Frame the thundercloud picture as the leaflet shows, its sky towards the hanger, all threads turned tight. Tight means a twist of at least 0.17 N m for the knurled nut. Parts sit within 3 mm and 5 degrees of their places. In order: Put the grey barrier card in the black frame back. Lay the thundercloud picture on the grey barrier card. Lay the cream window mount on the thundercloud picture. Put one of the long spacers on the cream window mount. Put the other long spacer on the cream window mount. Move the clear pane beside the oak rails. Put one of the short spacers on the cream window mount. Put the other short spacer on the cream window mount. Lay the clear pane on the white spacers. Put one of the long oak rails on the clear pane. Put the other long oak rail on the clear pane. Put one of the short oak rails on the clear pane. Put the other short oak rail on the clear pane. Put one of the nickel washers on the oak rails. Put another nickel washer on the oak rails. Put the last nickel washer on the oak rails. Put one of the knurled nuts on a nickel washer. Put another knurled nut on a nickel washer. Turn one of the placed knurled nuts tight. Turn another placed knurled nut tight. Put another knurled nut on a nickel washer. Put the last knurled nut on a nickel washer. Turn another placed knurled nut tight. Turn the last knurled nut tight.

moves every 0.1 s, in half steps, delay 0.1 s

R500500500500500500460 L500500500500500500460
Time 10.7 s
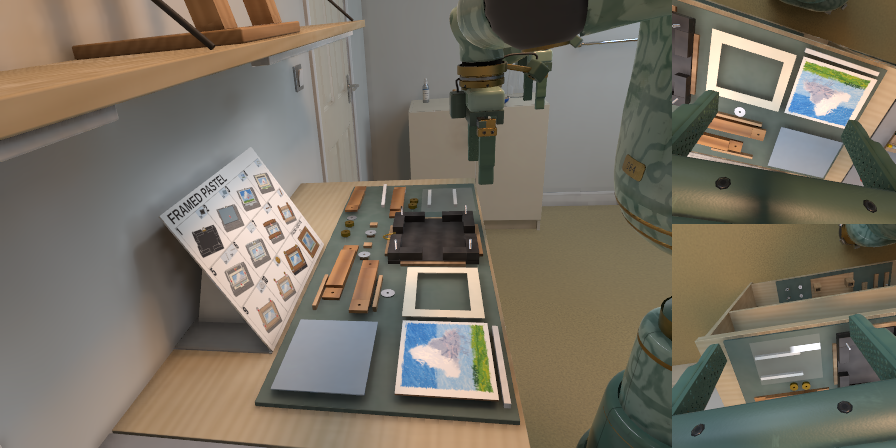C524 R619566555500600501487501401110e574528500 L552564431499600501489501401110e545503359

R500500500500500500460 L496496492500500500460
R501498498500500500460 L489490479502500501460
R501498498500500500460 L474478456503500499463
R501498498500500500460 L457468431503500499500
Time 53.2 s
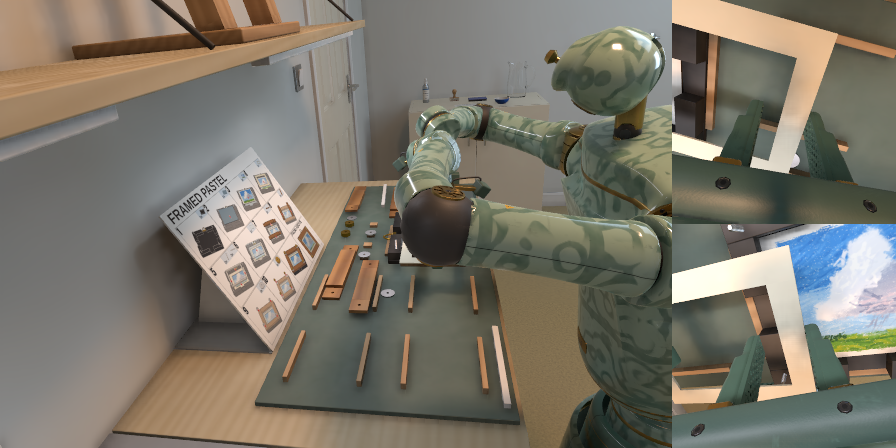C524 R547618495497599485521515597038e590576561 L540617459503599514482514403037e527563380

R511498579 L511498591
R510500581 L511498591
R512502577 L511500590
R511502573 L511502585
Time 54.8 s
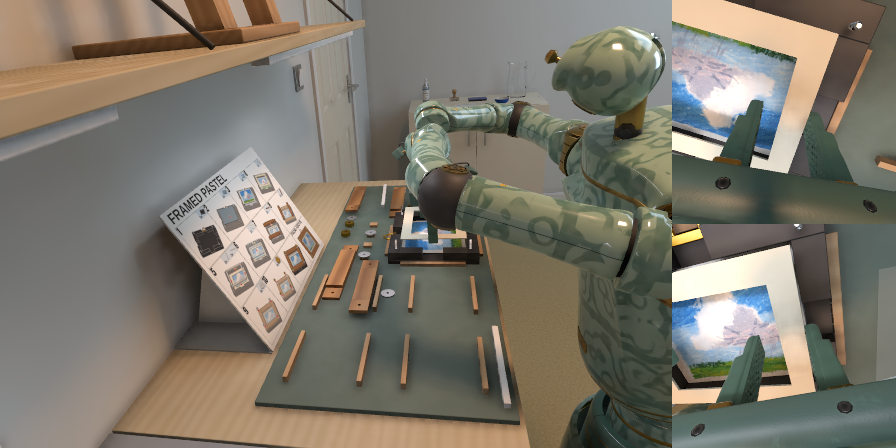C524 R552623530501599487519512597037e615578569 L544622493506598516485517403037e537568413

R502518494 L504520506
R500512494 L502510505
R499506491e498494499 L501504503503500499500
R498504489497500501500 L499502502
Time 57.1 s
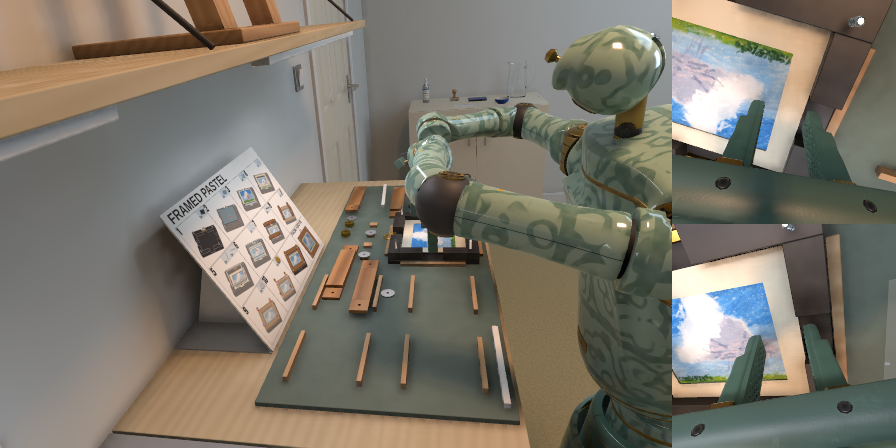C524 R552629531498599484518516597035e618580570 L543626492503599516485516402035e536570412

R483444500503520499500 L497446445497500501500
R465454496503538499482 L493464416496500500500
R443470492503560497500 L490482390494500500500
R430484487506576496500 L491492375492500499500
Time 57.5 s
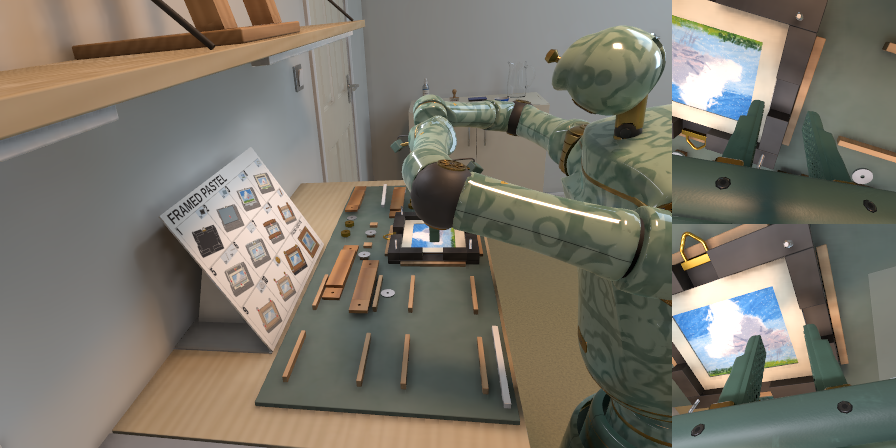C524 R548618531496599486532514594031e614577569 L542615481502599515485515402035e532563401

R423490484507582494500 L492496367491500501500
R423492484504582495500e421488473 L492496367491500501500
R423492484504584495500e419486466 L492496367490500498500
R424492487503584493500 L492496367490500498500
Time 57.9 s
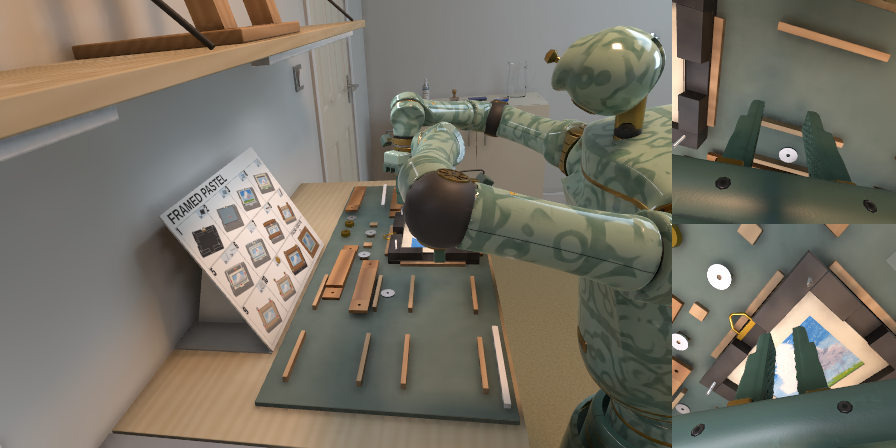C524 R532616528494600494579508560017e597575564 L540614453501599510485510402035e528559377

R426494485501580492500 L493496365491500501500e516500382
R433494486501574492500 L492496367491502501500e525506381
R451494488502556494500 L494496374492502499500e534508387
R470496493501536498500 L495496383492500499500
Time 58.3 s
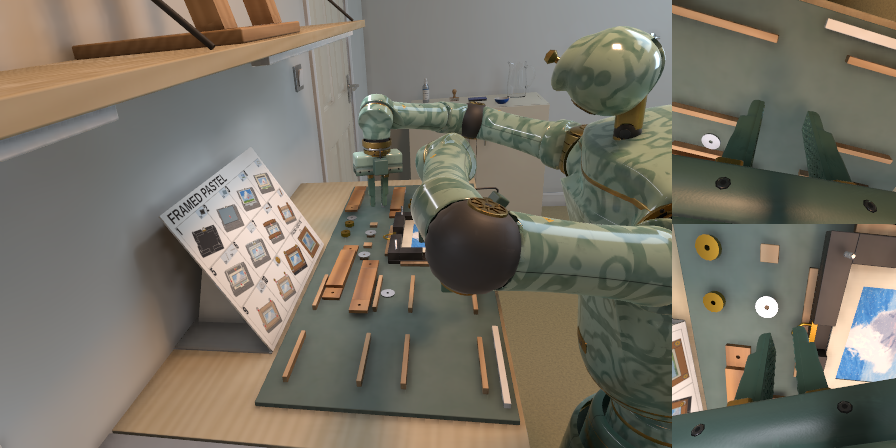C524 R516614525499600499600501504017e580573555 L538613425500600505484505401035e531559351

R486498497500518500500 L497498411492500499500
L498498442
L500500472
L499500491
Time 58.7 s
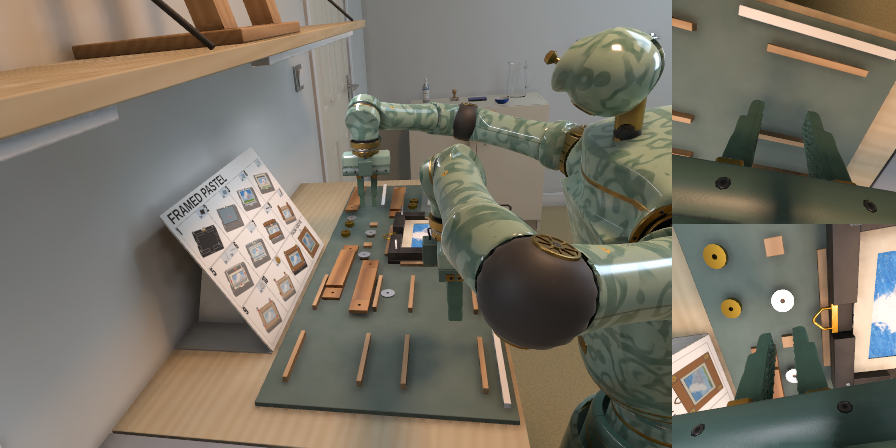C524 R511614524500600500599500487017e576573552 L537613406500600501484501401035e538560333

hold
R502500501
hold
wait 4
B500498500
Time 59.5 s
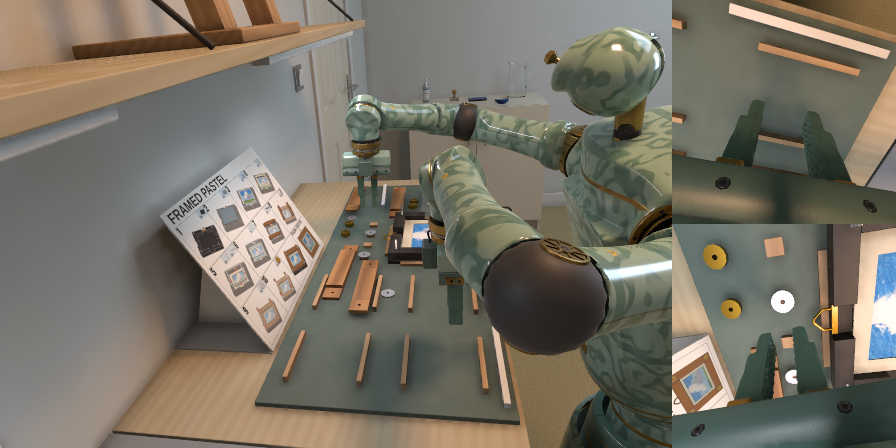C524 R512614525500600500599500487017e576573552 L537613405500600500484500401035e539560333

B500491500
B500481500
B500472500
B500463500
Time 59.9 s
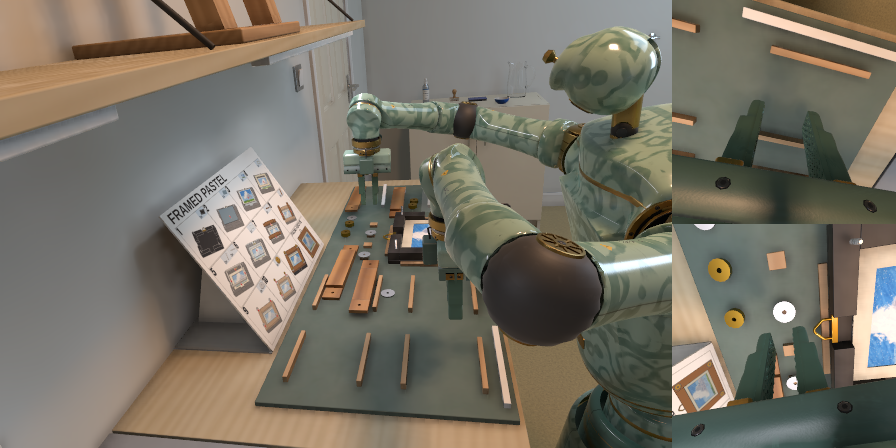C524 R513614530500600500599500487017e577573556 L538613410500600500484500401035e540560337

B500455500
B500449500
B500444499
B500440499
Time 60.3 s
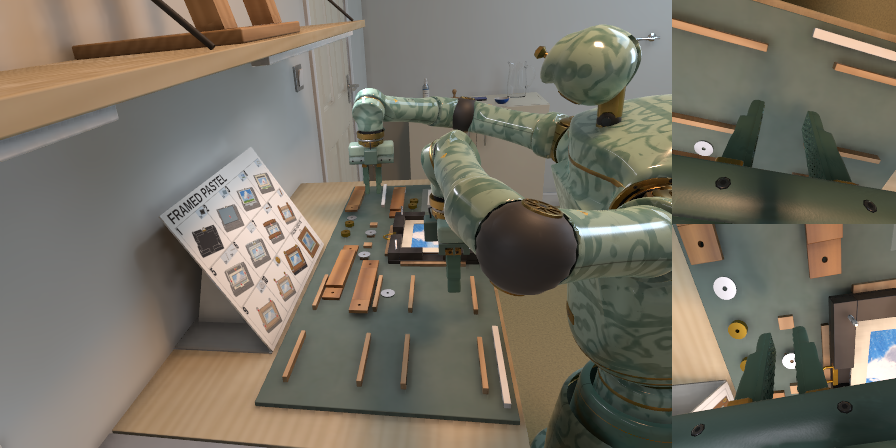C524 R516614550500600500599500487017e580573574 L542613430500600500484500401035e543560355

L502498501 B500438500
B500437500
B500438500
B500441500
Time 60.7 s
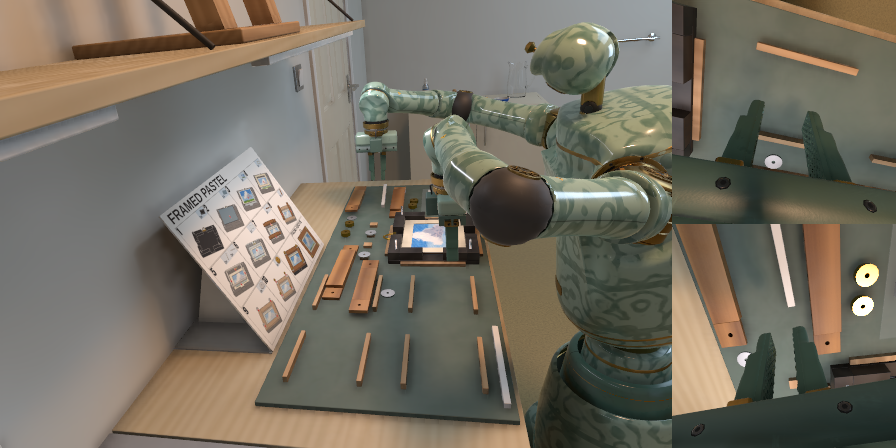C524 R522614577500600500599500487017e586573601 L547613457500600500484500401035e548560382

B500445500
B500451500
B500459499
R501498496 B500467500
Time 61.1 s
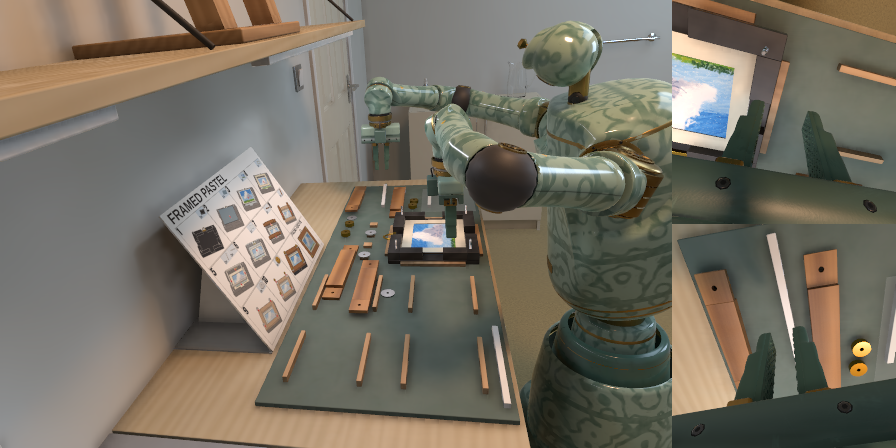C524 R526614600500600500599500487017e590573625 L551613480500600500484500401035e553560405

B500475500
B500484500
hold
hold
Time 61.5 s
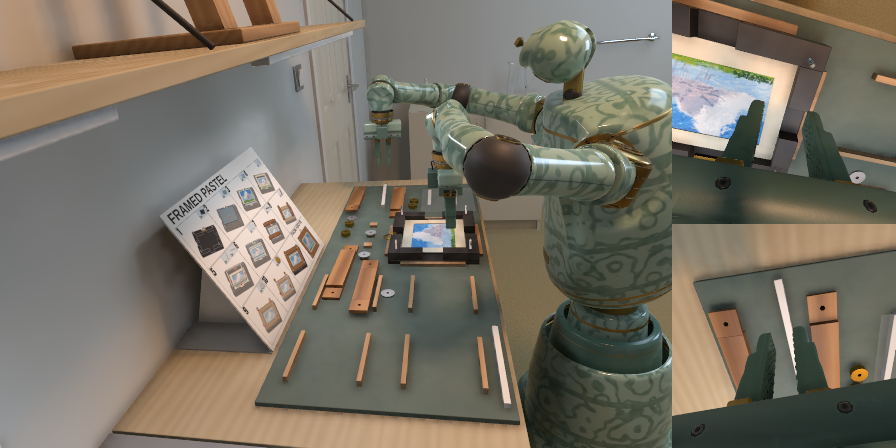C524 R528614609500600500599500487017e593573636 L553613489500600500484500401035e555560416

R500500494 B500500500
R500512487
R498528478
R492544459500502500500
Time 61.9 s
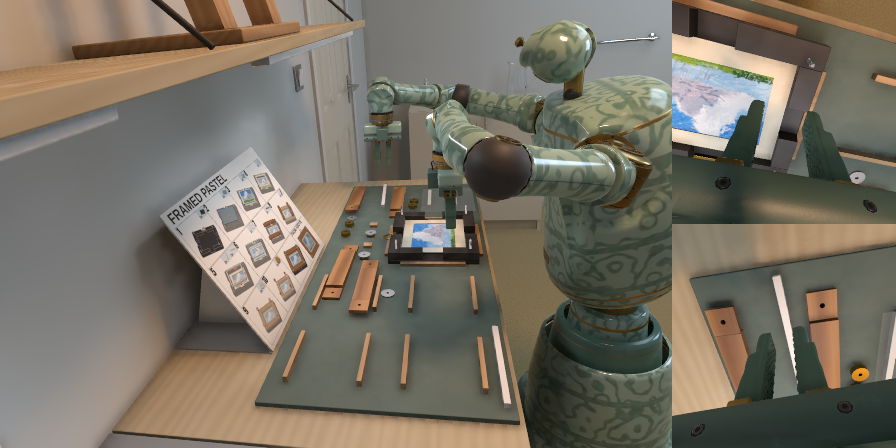C524 R528616607500600500599500487017e592574636 L553613489500600500484500401035e555560417

R491556445
R493558450500502500500
R495552462
R498542478
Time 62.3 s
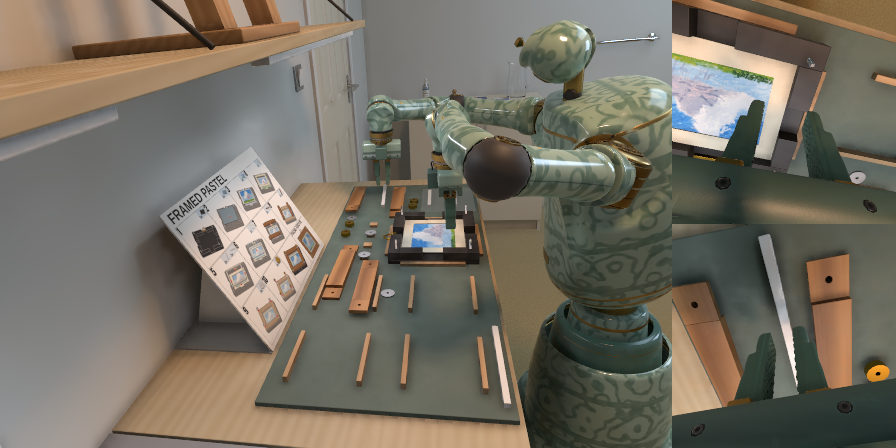C524 R526628597501600501599500486017e588580633 L553613489500600500484500401035e555560417

R499532491
R501522498
R502514501
R502506501
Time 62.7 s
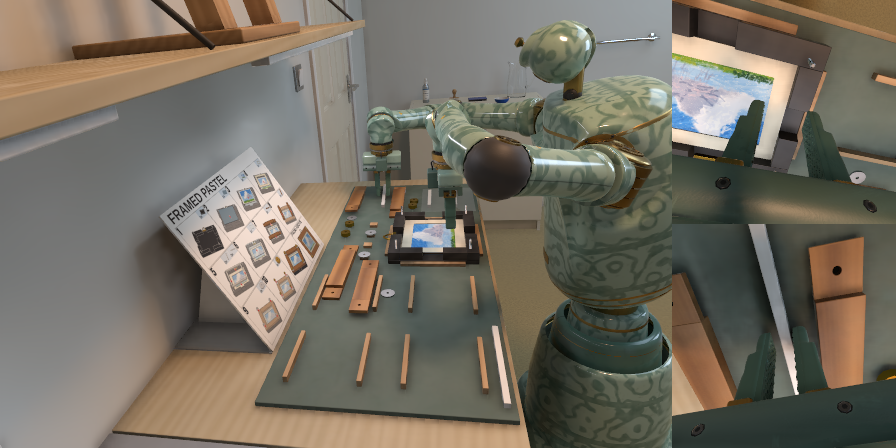C524 R525634595500600501599500486017e587585631 L553613489500600500484500401035e555560417

hold
hold
R500498500500500500490
hold
hold
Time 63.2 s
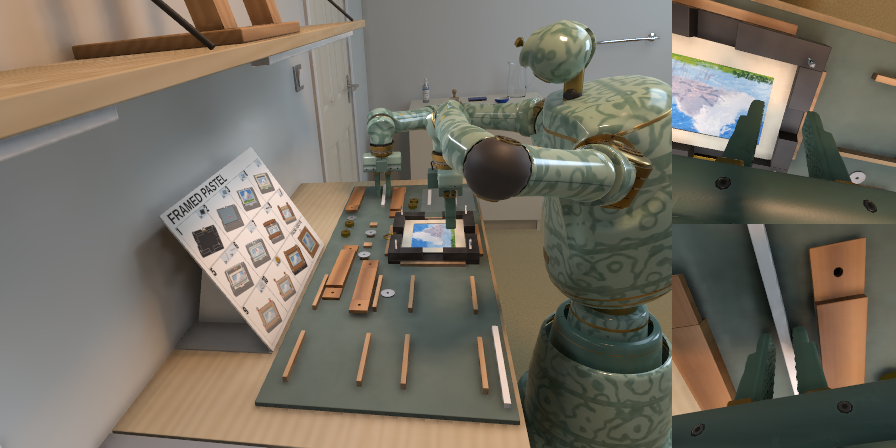C524 R525635595500600501599500486009e587585632 L553613489500600500484500401035e555560417

R502500501500500500497
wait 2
R503484499 L501498481500508500482
R503468499 L501498458500518500500
R501442496 L500498425500534500500
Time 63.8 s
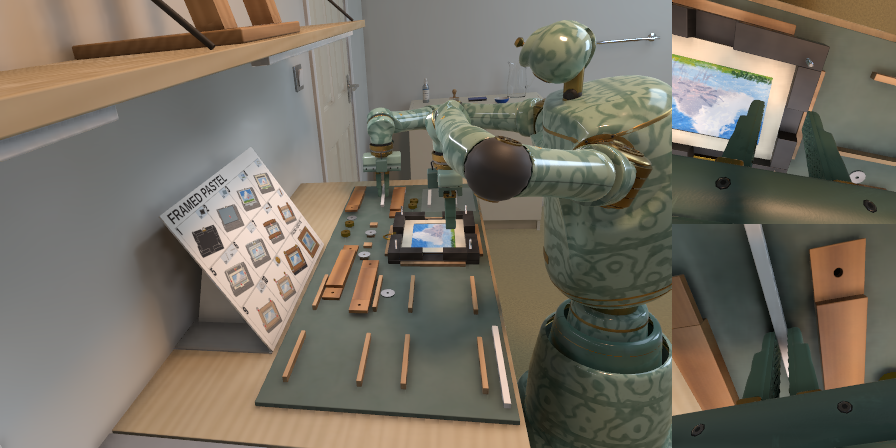C524 R525634595500600501599500486009e587585632 L553613487500600500481500402030e555561415

R502428490 L500498397500546500500
R504432467 L500498380503552499500
R507448441 L498498373501556498500
R510472410500502500500 L497498371500558500500
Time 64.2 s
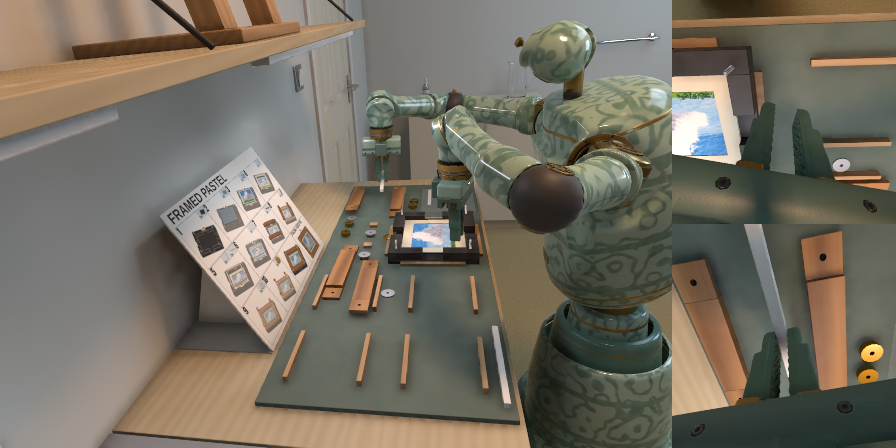C524 R525621592500600500599500486009e585577630 L552613467500600501452501412017e569568398

R510490388 L499498371500556500500
R511498378498502499500 L498498369500556500500
R512498376498502499500 L497498371499558502500
R512500376498502499500 L497498371499558502500
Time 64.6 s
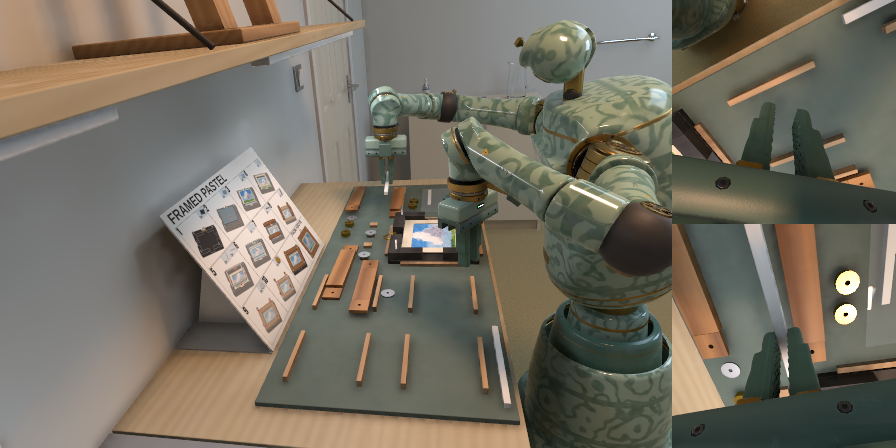C524 R527617570500600501599500484009e577576619 L551612439500600501420501439017e592577383

R509500378498502499500 L499498371498558499500
R509500378498502499500 L499498371498556499500
R510500380500502500500 L496498373499556502500e555510495
R511502391500502500500 L497498375499554502500e546496498
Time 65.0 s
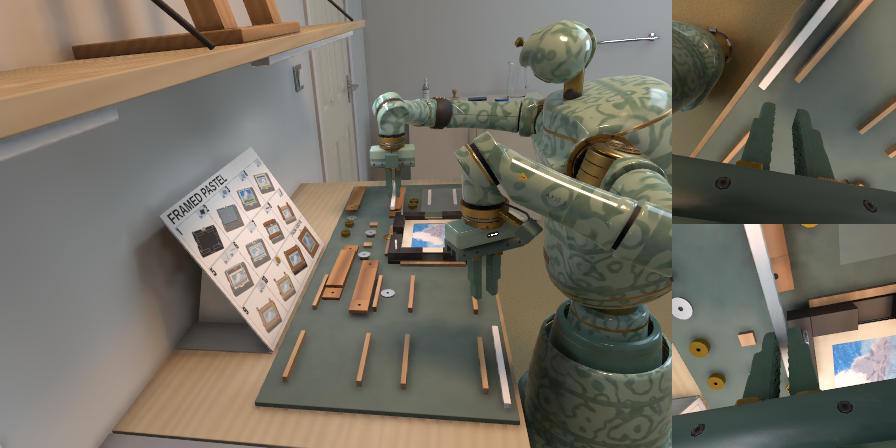C524 R528617543501600500598500483009e567576601 L551612412501600501402501478017e609582379

R508506409497502501500 L498500384499550502500e530494499
R505508440 L498498414499540502500e517494500
R504508467 L499498446497526501500e511494500
R502504488 L499498474497512501500
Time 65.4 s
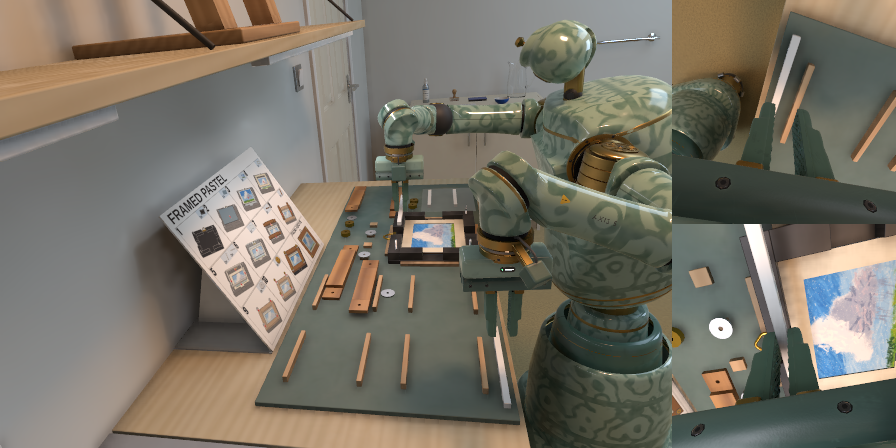C524 R530618523500600500598500481009e564577585 L550612388501600501401500514017e617582378

hold
hold
hold
hold
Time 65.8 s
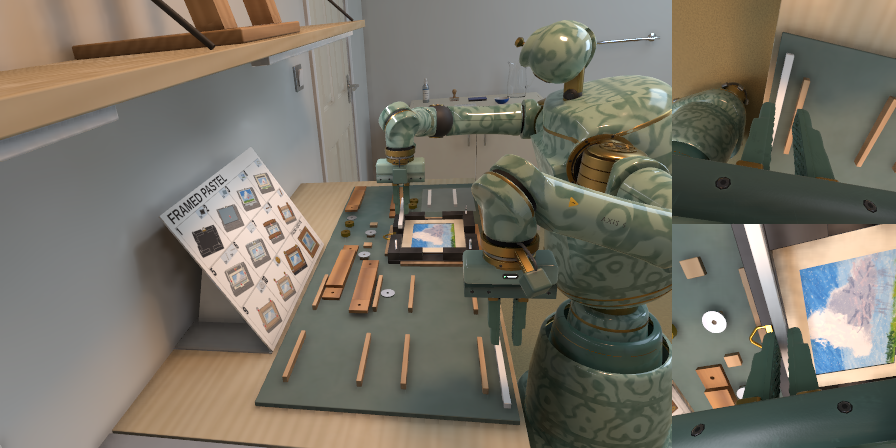C524 R530619522500600500598500481009e563578584 L550612385500600500402500520017e617581378

hold
hold
L500496500
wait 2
L502500501
R501500498
R503506493503502499500
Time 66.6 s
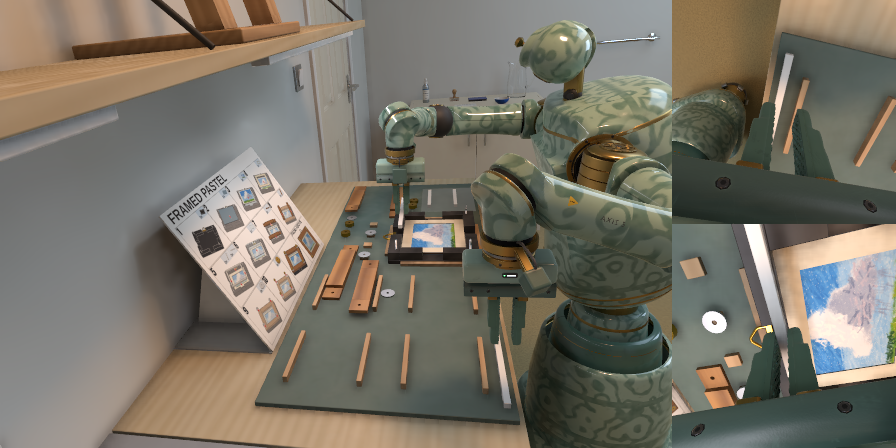C524 R530619522500600500598500481009e563578584 L550611385500600500402500519017e617581378

R506514485507502498500
R506522479510502497500
R505524476510502495500
R504524482508502496500
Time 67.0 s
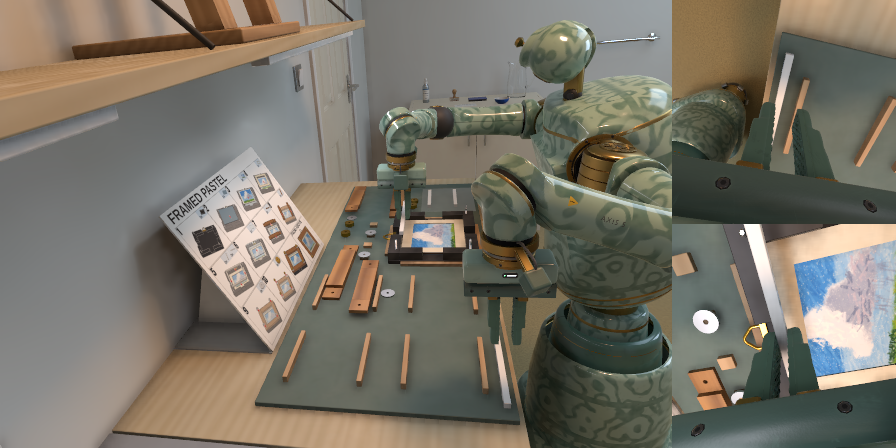C524 R531622519501600504598499480009e563578579 L550611385500600500402500519017e617581378

R504520489
R502514494
R500510496
R498506493
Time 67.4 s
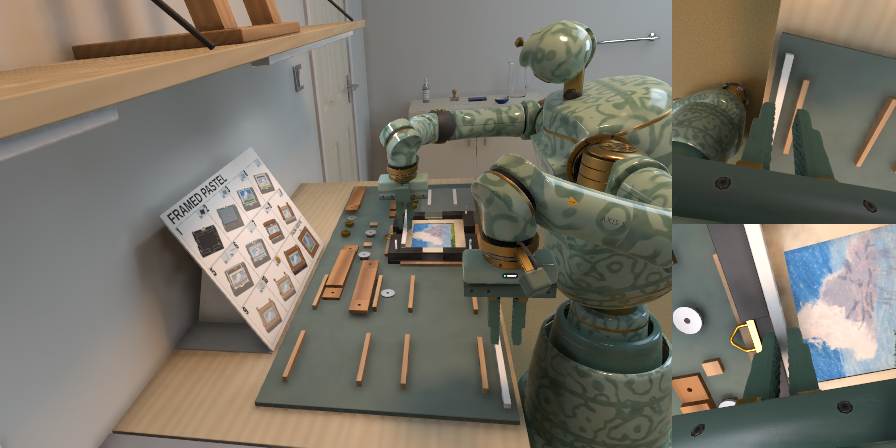C524 R531627516503600508598499479009e563579574 L550611385500600500402500519017e617581378

R500502494497500501500
R501502498493500502500
R501506498491500501500
R497508501493500502500
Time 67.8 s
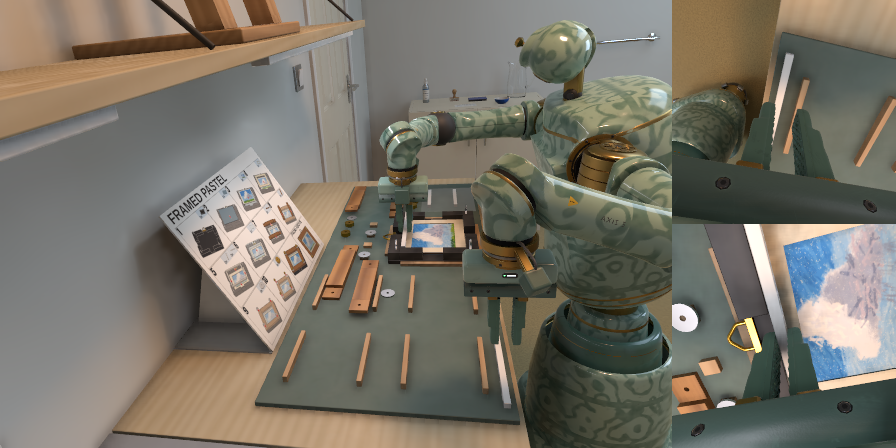C524 R531628515503600506598499479009e563581575 L550611385500600500402500519017e617581378

R497510501496500500500
R497510501
R499508504
hold
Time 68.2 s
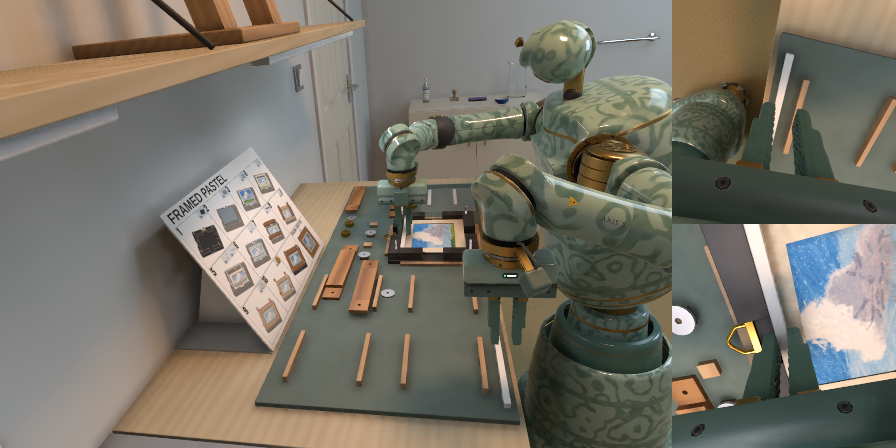C524 R530630515502600502598498479009e563584577 L550611385500600500402500519017e617581378

hold
hold
R497502501500500500510
hold
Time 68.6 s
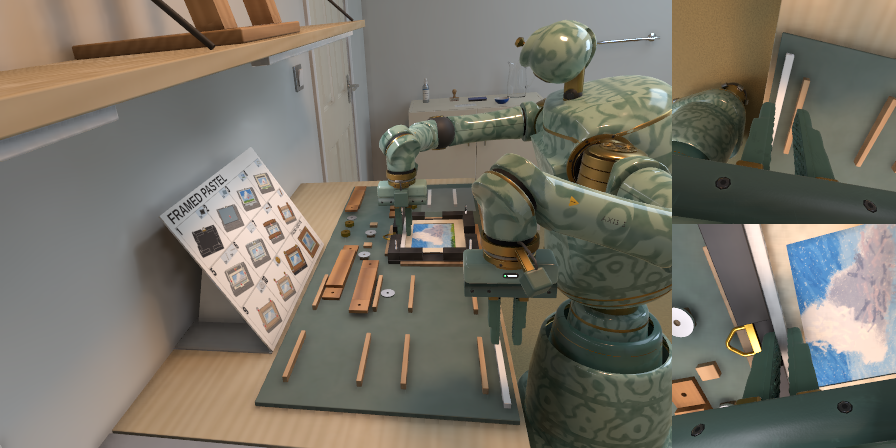C524 R530631515502600502598498479009e563584577 L550611385500600500402500519017e617581378

R499500502
R502498501
hold
R502496501
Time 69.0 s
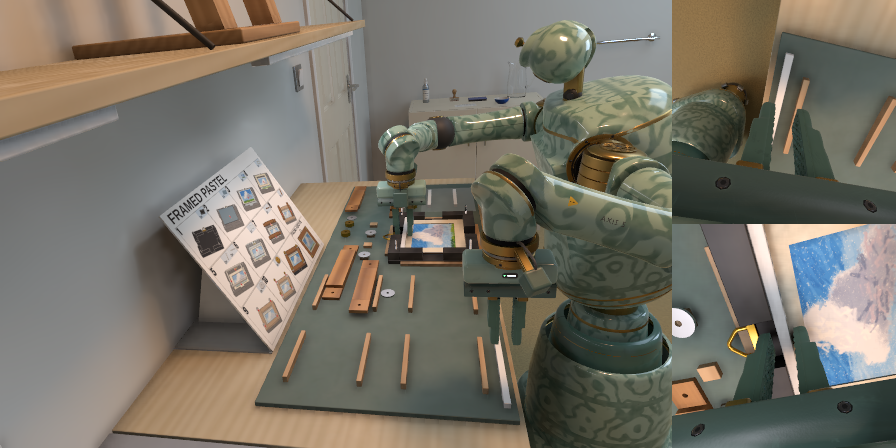C524 R530631515502600502598498479019e563584577 L550611385500600500402500519017e617581378

R500484500
R500466500499500502500
R504450508499500504500e500478511
R504442523
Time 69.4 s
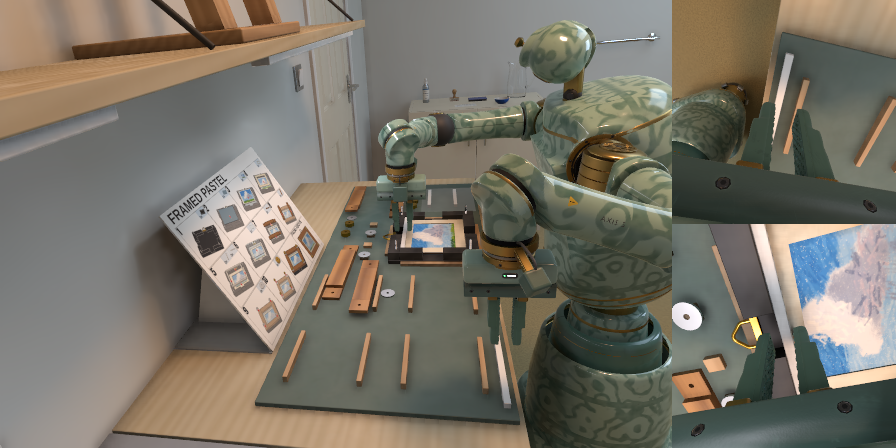C524 R530626515501600501598499479019e563582577 L550611385500600500402500519017e617581378

R504448546499500502500
R507464577499498502500
R510478600
R510486606500498500500
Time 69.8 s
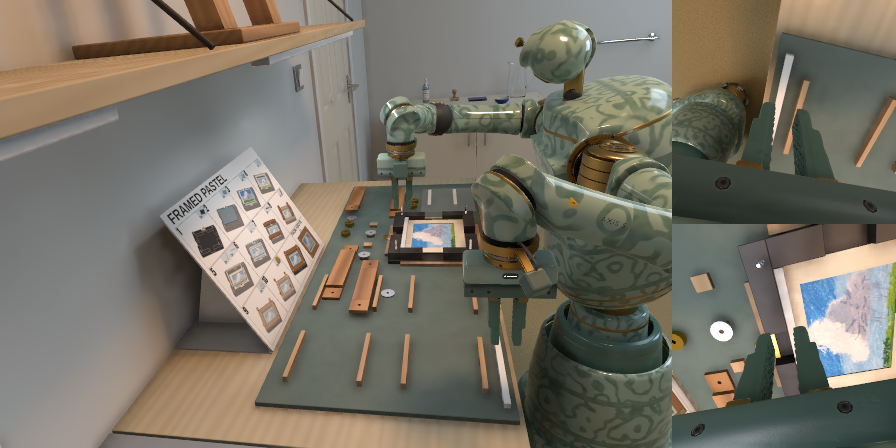C524 R531616528500600500598500480019e564577587 L550611385500600500402500519017e617581378

R509492591
R508494565
R505496538
R503498516
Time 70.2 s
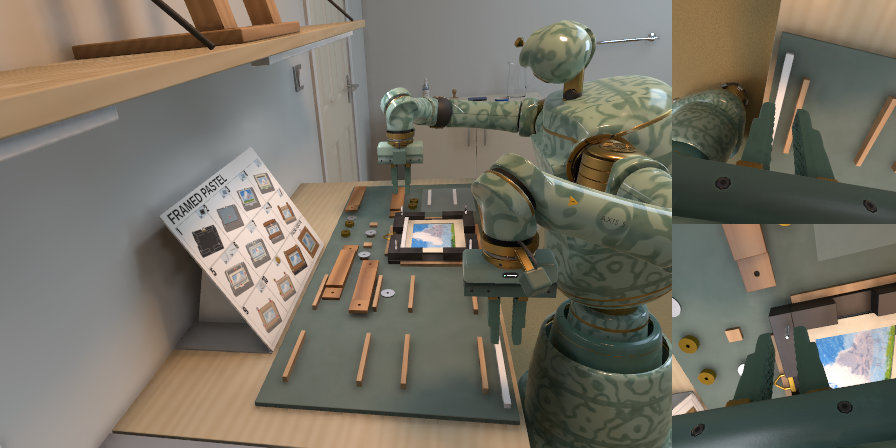C524 R533615545500600500598500481019e569576604 L550611385500600500402500519017e617581378

hold
hold
L504514512
L507530526
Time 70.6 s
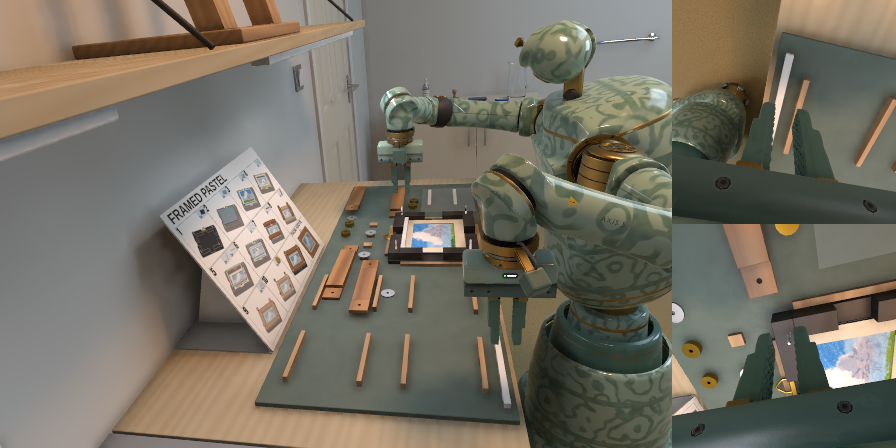C524 R533615546500600500598500481019e569576606 L550612385500600500402500519017e617581378

L511546538500498500500
L513558545
L511560545
L510552536
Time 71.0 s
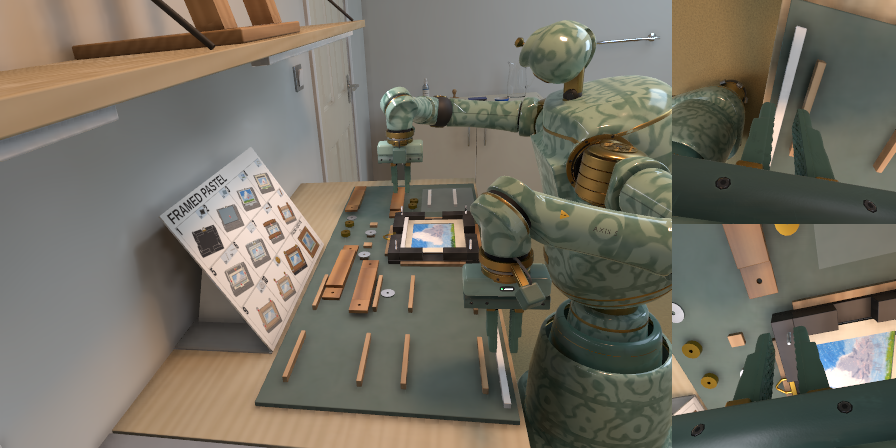C524 R533615546500600500598500481019e569576606 L552623394500600500402500519017e620583379

L508540520500500500500e506514500
L504532506
L500522500
L500514500
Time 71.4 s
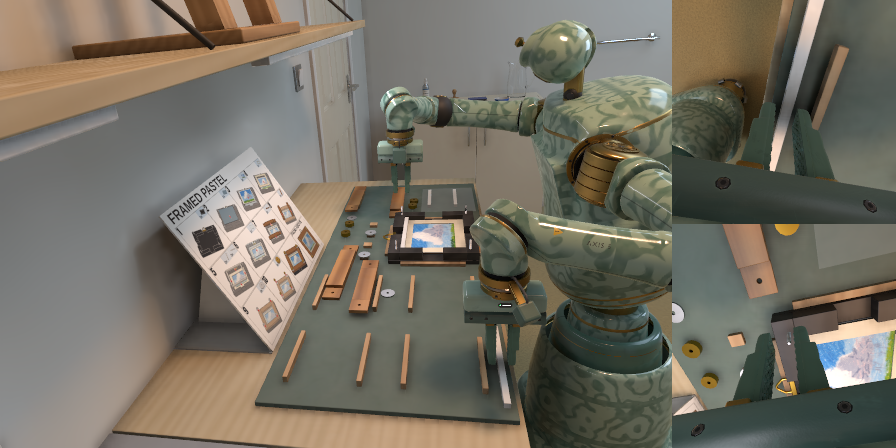C524 R533615546500600500598500481019e569576606 L553632397501600500402501519017e622585379

L502506501
L502502501
hold
L500500500500500500490
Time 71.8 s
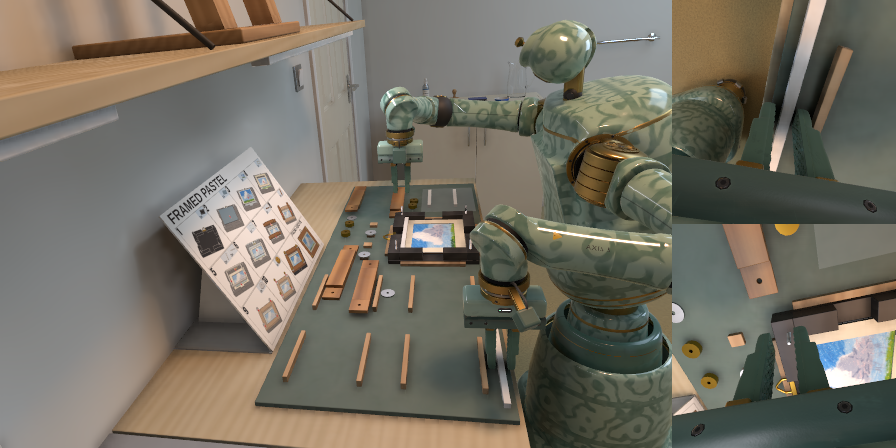C524 R533615546500600500598500481019e569576606 L553633397500600500402500519017e622586379

hold
hold
L503500499500500500497
hold
hold
L500500500
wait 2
L500484500
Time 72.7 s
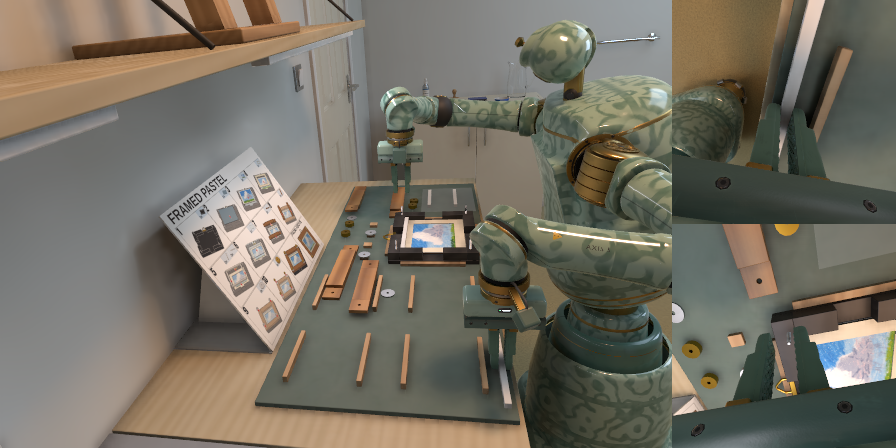C524 R533615546500600500598500481019e569576606 L553633397500600500402500519009e622586379

L500466500
L500444504
L502428511
L504432536
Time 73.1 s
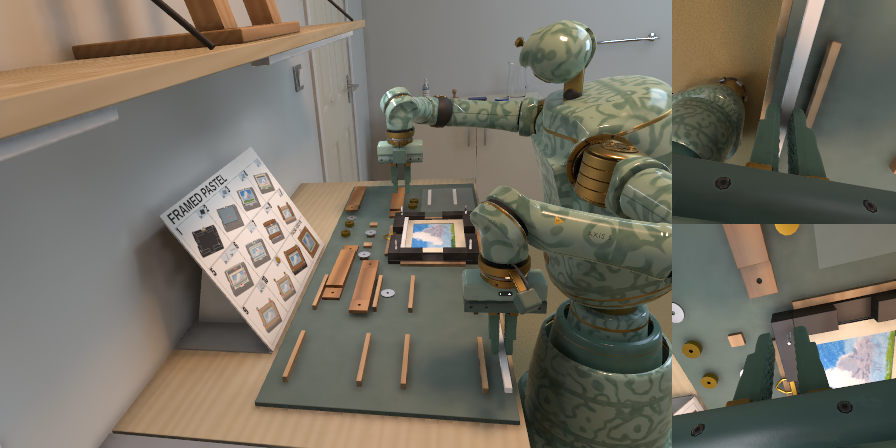C524 R533615546500600500598500481019e569576606 L553624398500600500402500519009e621584379

L506450564
L509472595e461490501
L511490615e445496503
L513498626
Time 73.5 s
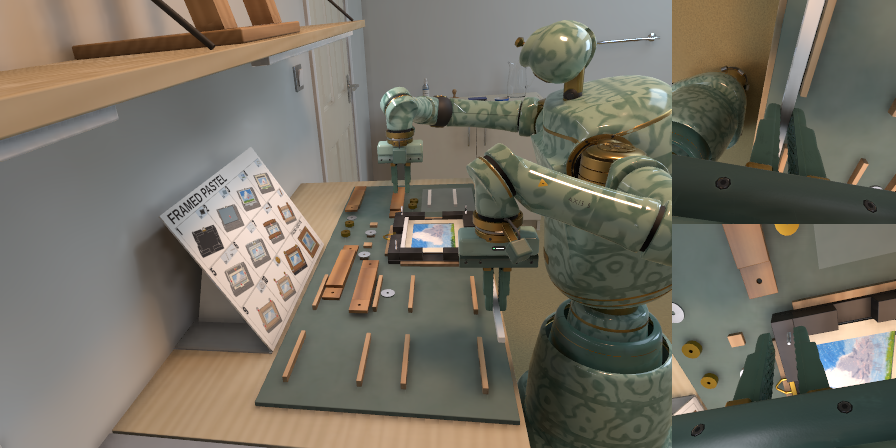C524 R533615546500600500598500481019e569576606 L555615414500600499402500519009e615580379

L514500629
L514500629
L514500629
L514500629e373490553
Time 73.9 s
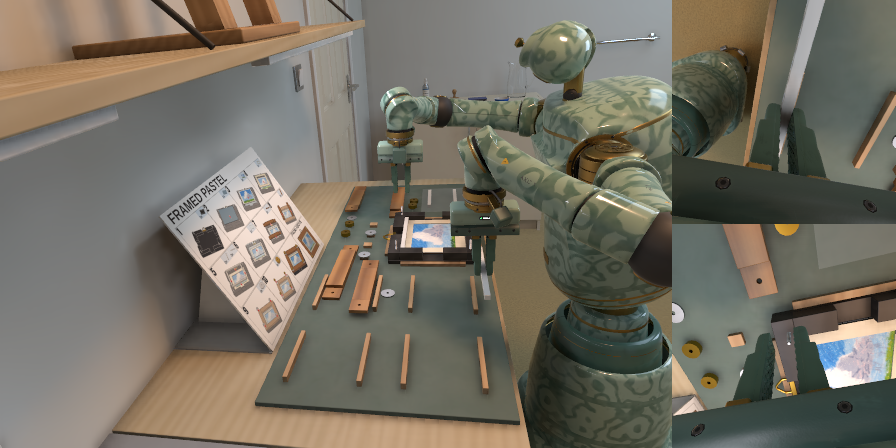C524 R533615546500600500598500481019e569576606 L557615441500600499402500519009e597579381

L514498629501500498500
L514498629
L514500629
L515500627502500501500
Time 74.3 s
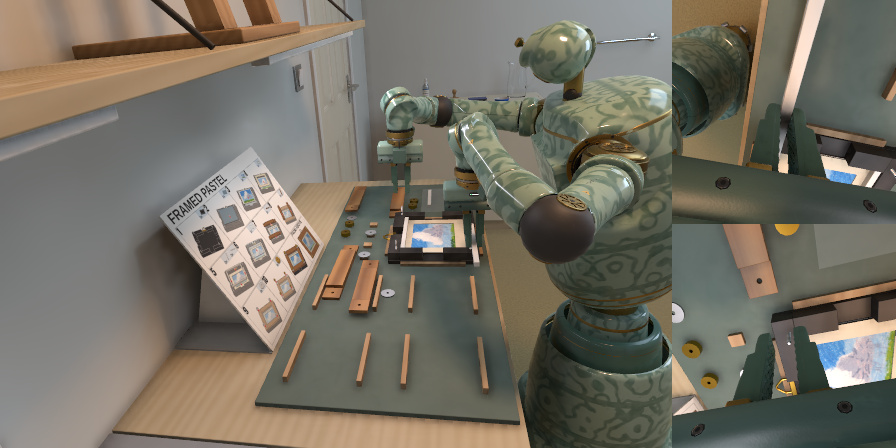C524 R533615546500600500598500481019e569576606 L560615469501600499402501519009e569576396

L513500626
L512504616
L511508596
L508508565502500501500
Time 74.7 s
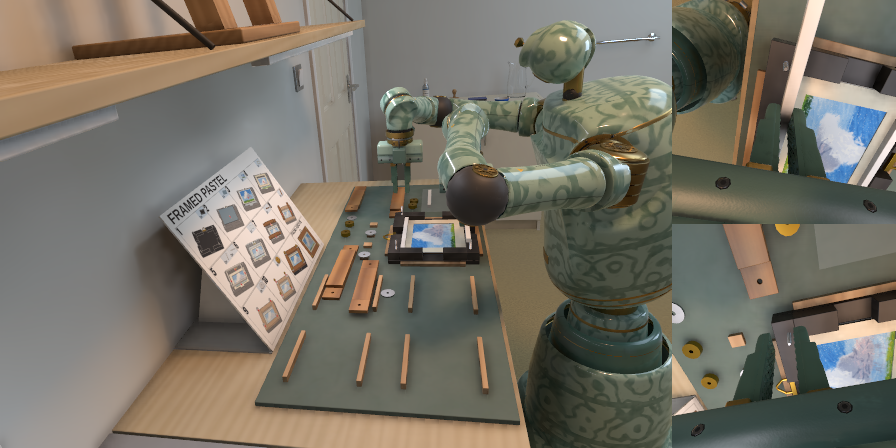C524 R533615546500600500598500481019e569576606 L562616494501600499402501519009e549572422

L504506536
L503504516
hold
hold
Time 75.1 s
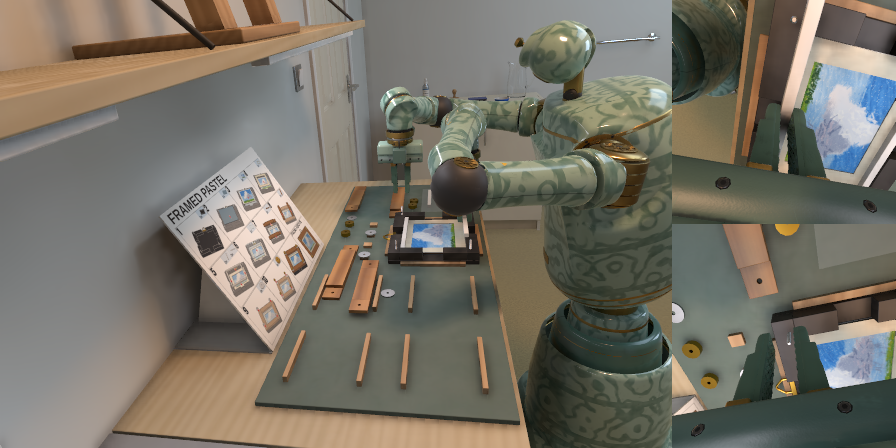C524 R533615546500600500598500481019e569576606 L563617501500600500402500519009e545571432

hold
L499506508497500501500
L498514516496500500500
L498522523493500502500e488512538
L500524523493500502500
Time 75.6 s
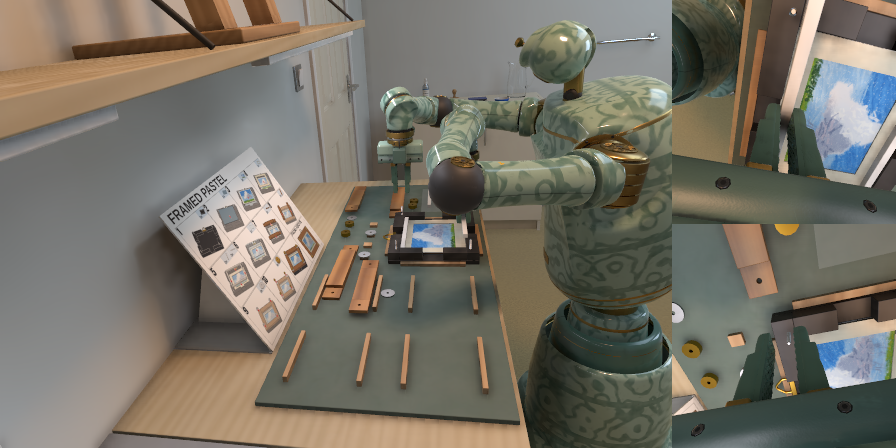C524 R533615546500600500598500481019e569576606 L563619503500600498402501519009e544572435

L500524517495500502500
L500520511
L500514506
L502508505
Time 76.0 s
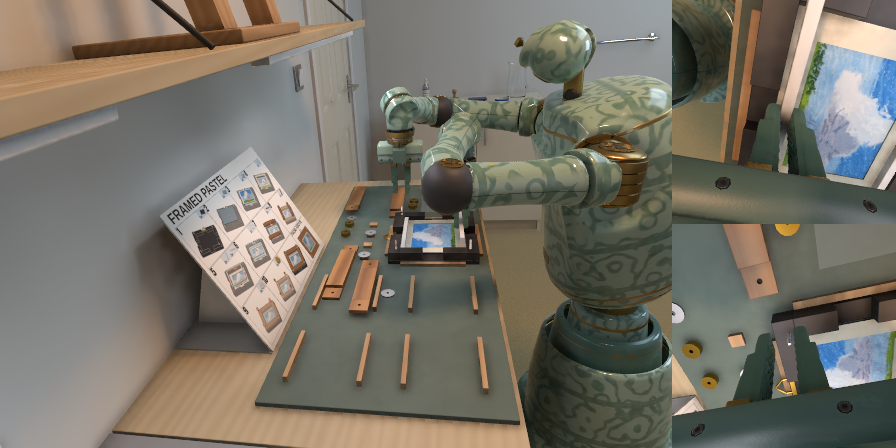C524 R533615546500600500598500481019e569576606 L562624507499600494402500519009e542575441

L502504505
L504504506503500499500
L503506503507498498500
L503508503509500499500
